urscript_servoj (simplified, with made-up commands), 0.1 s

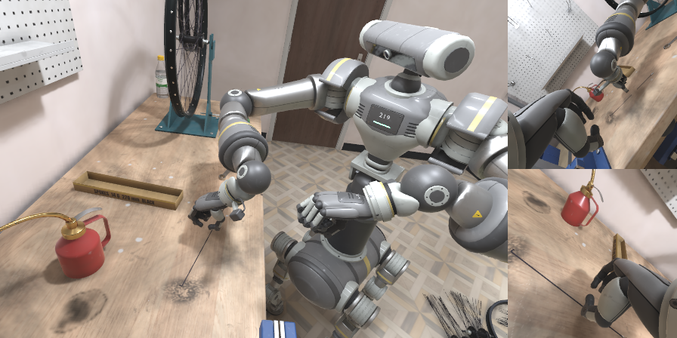R joints 92 32 -91 94 -133 103 -59, 645 -164 918, 1 0 -100, 51 -86 0, 5, tips 14 26 90, 15 52 92, 6 37 62, -8 34 56, -18 33 50. L joints 90 54 -71 119 71 -46 8, 589 70 1070, 29 -19 -94, -49 81 -32, 4, tips 14 -27 91, 15 -51 92, 6 -37 62, -8 -34 55, -18 -33 50. Torso joints 222. Camera 938 215 1413, -64 -55 -54, -71 69 13
right: servoj([1.6119, 0.5536, -1.5871, 1.6326, -2.3176, 1.7915, -1.0370])
right: rq_move(238)
right: set_thumb([0.014, 0.026, 0.090])
right: set_index([0.015, 0.052, 0.092])
right: set_middle([0.006, 0.037, 0.062])
right: set_ring([-0.008, 0.034, 0.056])
right: set_little([-0.018, 0.033, 0.050])
left: servoj([1.5661, 0.9360, -1.2326, 2.0784, 1.2388, -0.8060, 0.1436])
left: rq_move(242)
left: set_thumb([0.014, -0.027, 0.091])
left: set_index([0.015, -0.051, 0.092])
left: set_middle([0.006, -0.037, 0.062])
left: set_ring([-0.008, -0.034, 0.055])
left: set_little([-0.018, -0.033, 0.050])
set_torso([0.222])

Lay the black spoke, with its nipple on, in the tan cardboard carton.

right: servoj([1.6104, 0.5466, -1.5869, 1.6224, -2.3102, 1.7941, -1.0451])
right: rq_move(239)
right: set_index([0.015, 0.051, 0.092])
right: set_ring([-0.008, 0.034, 0.055])
right: set_little([-0.018, 0.033, 0.049])
left: servoj([1.5665, 0.9351, -1.2332, 2.0783, 1.2394, -0.8076, 0.1442])
left: set_little([-0.017, -0.033, 0.049])
